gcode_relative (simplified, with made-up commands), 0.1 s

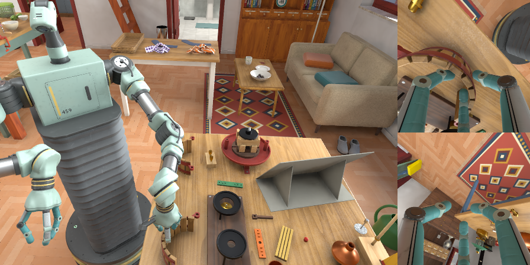R 473 -249 216, 50 -33 -80, 44 89 -9, 40, tips 0 -34 146, 20 11 147, -23 14 146. L 601 101 92, 0 0 -100, -83 -56 0, 38, tips 0 27 147, 23 -14 146, -23 -13 146. Base. Camera 1062 -123 940, -63 48 -61, 59 81 3

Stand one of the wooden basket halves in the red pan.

T1 G91 G1 X0.0 Y0.0 Z0.0 A0.0 B0.0 C0.0 S40.2
T2 G91 G1 X0.0 Y0.0 Z0.0 A0.0 B0.0 C0.0 S37.9
